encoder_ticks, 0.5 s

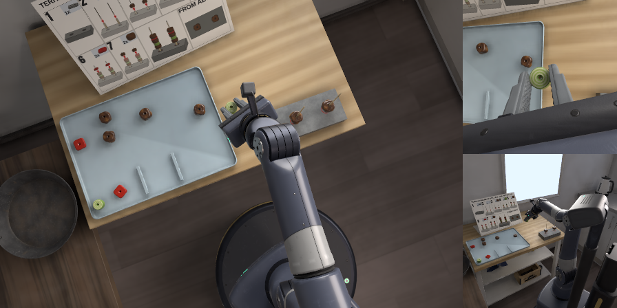R joints 26 10 85 17 51 -29, 524 -172 1008, 62 -5 -78, -8 -100 0, 26. Torso joints 320. Base. Camera 360 -41 1869, 10 -7 -99, -66 -75 -1
2348,2157,3014,2246,2624,1719,26,320,0,0,2048

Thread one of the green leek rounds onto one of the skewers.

2525,2132,2986,2270,2693,1674,24,320,0,0,2048
